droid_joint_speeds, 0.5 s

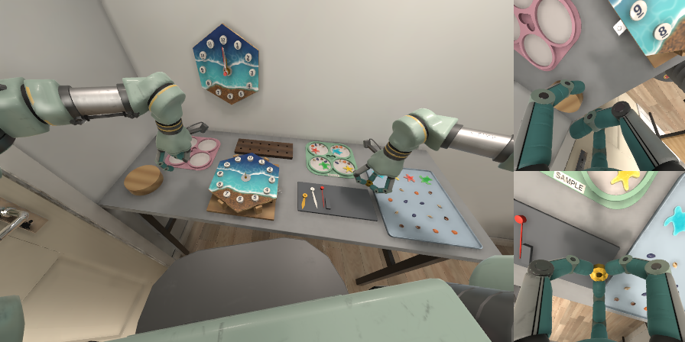R joints 105 77 -117 109 -118 92 -65, 399 -457 68, 0 0 -100, -38 -93 0, 19, tips 0 -18 132, 16 8 132, -15 8 132. L joints 104 31 -105 101 -122 105 -85, 519 175 151, 10 17 -98, -49 -85 -19, 46, tips 0 -29 102, 28 -16 147, -28 -16 147. Torso joints 379. Base. Camera 102 -14 560, 64 -10 -76, -15 -99 0

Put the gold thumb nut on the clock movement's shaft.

[-0.01, -0.65, 0.01, 0.16, 0.17, -0.19, -0.70, 0.97, 0.000, 0.000, 0.000, 0.000, 0.000, 0.000, 0.000, 0.000, 0.000, 0.01, 0.00, 0.00, 0.00, 0.00, 0.01, 0.00, 0.68, 0.000, 0.000, 0.000, 0.000, 0.000, 0.000, 0.000, 0.000, 0.000, -0.003, 0.000, 0.000, 0.000]
